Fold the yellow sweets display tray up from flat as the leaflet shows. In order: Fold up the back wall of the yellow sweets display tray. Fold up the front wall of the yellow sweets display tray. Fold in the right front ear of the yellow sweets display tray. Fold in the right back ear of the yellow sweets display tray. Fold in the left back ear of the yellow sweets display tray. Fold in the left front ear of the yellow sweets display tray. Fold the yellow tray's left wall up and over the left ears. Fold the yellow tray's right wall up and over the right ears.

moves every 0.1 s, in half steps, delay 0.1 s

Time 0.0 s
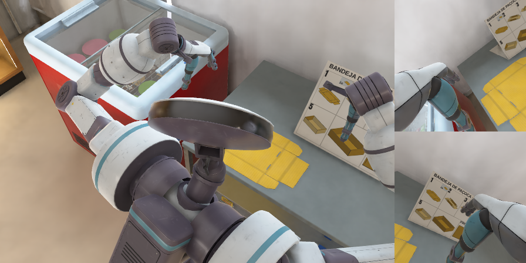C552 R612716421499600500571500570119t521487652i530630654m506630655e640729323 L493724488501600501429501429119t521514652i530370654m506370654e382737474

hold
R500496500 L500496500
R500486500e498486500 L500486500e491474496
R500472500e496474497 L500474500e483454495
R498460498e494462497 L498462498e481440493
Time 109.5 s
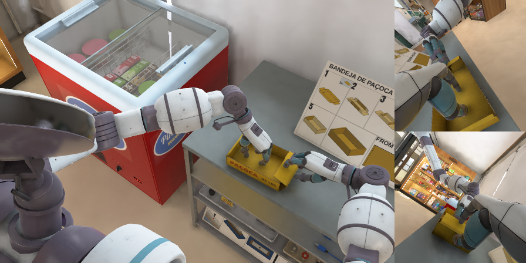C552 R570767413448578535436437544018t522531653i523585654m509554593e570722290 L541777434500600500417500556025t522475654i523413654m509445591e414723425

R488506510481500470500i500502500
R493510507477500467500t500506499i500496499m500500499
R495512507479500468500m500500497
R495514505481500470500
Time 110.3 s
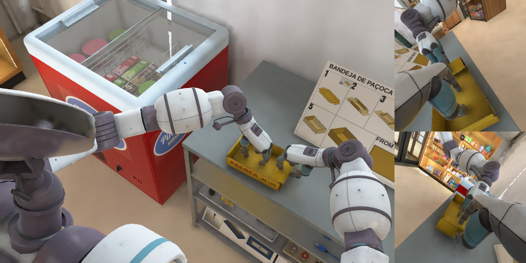C552 R568772415481597513419477555011t522536652i523581654m509554589e576712291 L541777434500600500417500556025t521474653i523413654m509445591e414723425

R506516499t500502500i500498500
R507514497i500497500
R509510497t500502500i500497500m500500499
R509508497498500498500t500503499i500496499
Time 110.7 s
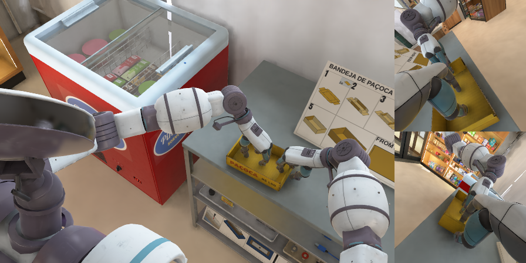C552 R569775414483598512419480555008t522538652i523580654m509554589e576712291 L541777434500600500417500556025t521474653i523413654m509445591e414723425

Rt500505499i501494499e504490501
R504504501498500498500t500505499i501493499m500500499
Rt500505499i501492498
Rt500505499i501491498
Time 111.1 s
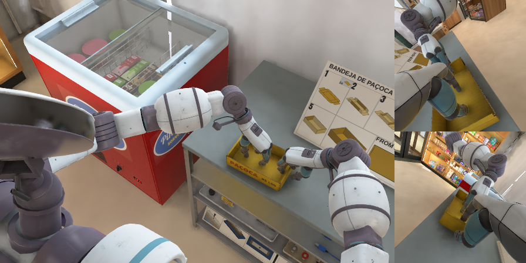C552 R569775414485598511419481555003t522543651i523579654m509554588e576711292 L541777434500600500417500556024t521474653i523413654m509445591e414723425

Rt500505499i501490498m500500499
Ri502490497
Rt501505499i502488497
Rt501505499i502487497m500501499
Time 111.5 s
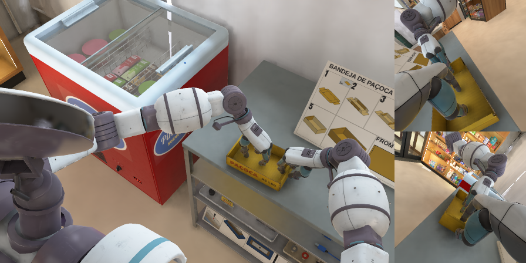C552 R569775414485598511419481555000t522547651i524578654m509554587e576711292 L541777434500600500417500556024t521474653i523413654m509445591e414723425

Rt501506498i502487496
Rt500508498i502485496m500500499
Rt501509497i503484495m500500499
Rt501510497i503483495
R509506497504500509500t501510496i503482494m500500499
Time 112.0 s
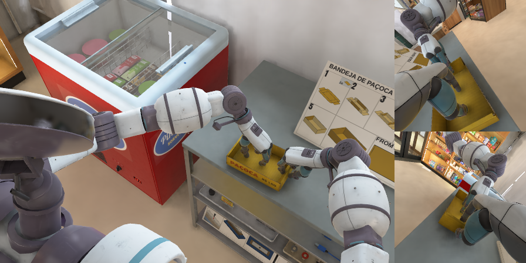C552 R569775414484598511419481555000t522548651i524577654m509555585e576711291 L541777434500600500417500556024t521474653i523413654m509445591e414723425

R511506496511500518500t501511496i503481494m500500499
R511506494516500525500t501512496i503480494
R511506494518500526500t501512496i503479493m500500499
R511506494518500526500t501513495i503478492m500500499
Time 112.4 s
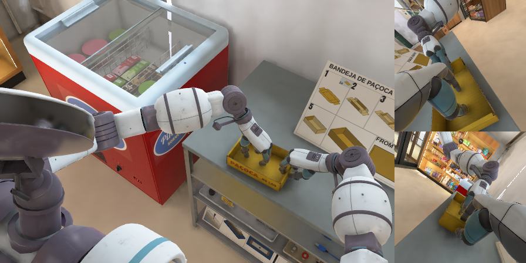C552 R570775414471593520423464553000t522549650i524577655m509555584e574716290 L542777434500600500418500557024t521473653i523412654m509445591e414723425

R511506496516500523500t502514495i504476491
R509504497509500516500t502515495i504475491m500500499
R506502499504500509500i504474490m500500499
Rt502515494i504474490m500500498
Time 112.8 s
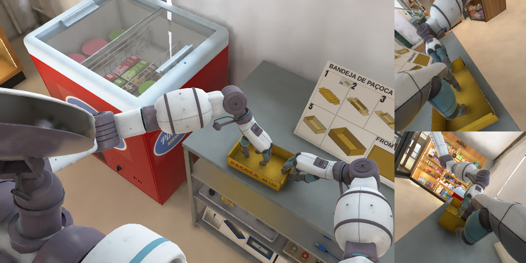C552 R570775413461588527427452549000t522551650i524576654m509555583e571720290 L542777434500600500418500557024t521473653i523412654m509445591e414723425

Rt502516494i504474490
Rt502517493
Rt502520492i504474489
hold
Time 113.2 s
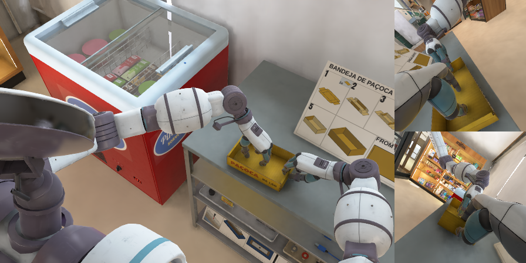C552 R570775413461588527427452550000t524551650i528573654m509555581e571720290 L542777434500600500418500557024t521473653i523412654m509445591e414723425

Rt502521491i504474489m500501499
Rt499522490i499472487
hold
R498502500495498493500t499520491i498474488m500500499
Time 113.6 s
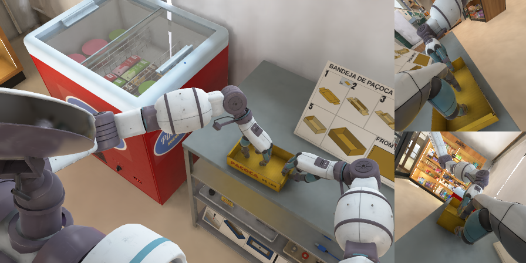C552 R570775413461588527428453550000t525552650i528573654m509556581e571719290 L542777434500600500418500557024t521473653i523412654m509445591e414723425

R497504504487500481500t500516494i500477491m500500498
R495504507483500472500t500513495i499479492e520466500
R495508505483498472500t499512495i498481492e520466504
R497516506487498481500t501511496i501483494
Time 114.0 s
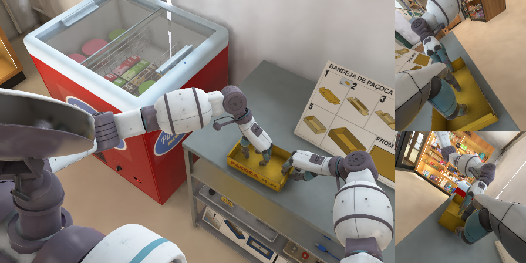C552 R570775413475595517421470554000t523551650i524572654m509556579e575714290 L541777434500600500418500557024t521473653i522412654m509445591e414723425

R501526506t502511496i502485494
R501534504498500498500t502510497i502486495
R502540502t500510497i502485495
R499544504t500508498
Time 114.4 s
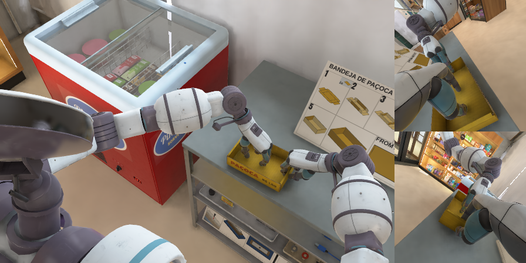C552 R570777413479597515420474554000t523553650i524573654m509556579e575713291 L541777434500600500417500556024t521472653i522412654m509445591e414723425

R499540504
R499540504
R499542504
hold
